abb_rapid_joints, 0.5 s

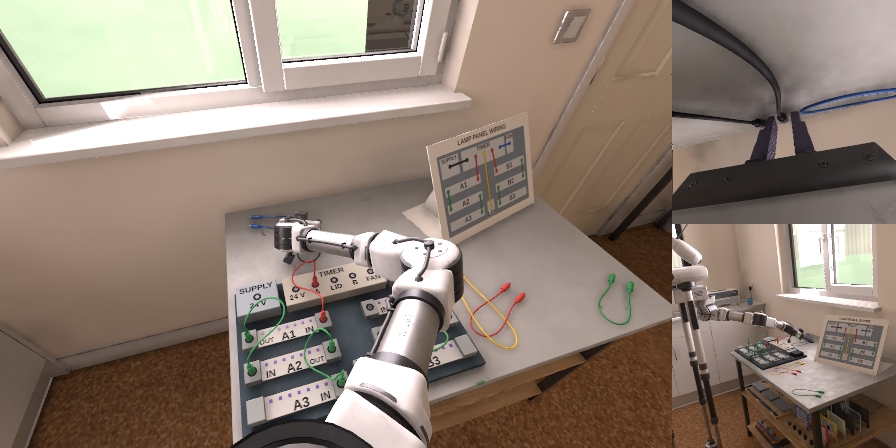R joints 51 81 -111 89 20 -60 -86, 929 -129 15, 74 -34 -57, 41 91 0, 21. Torso joints 595. Base. Camera 249 -23 661, 70 -20 -69, -28 -96 0
MoveAbsJ [50.6,80.6,-110.5,89.1,19.9,-59.5,-85.7], vmax, fine, tool0;
g_MoveTo 20.7;
Set_torso [595.2];
Set_base [0.0,0.0,0.0];

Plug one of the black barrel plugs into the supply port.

MoveAbsJ [50.6,80.7,-110.5,89.2,19.9,-59.6,-85.7], vmax, fine, tool0;
g_MoveTo 0.0;
Set_base [0.0,-0.1,0.0];
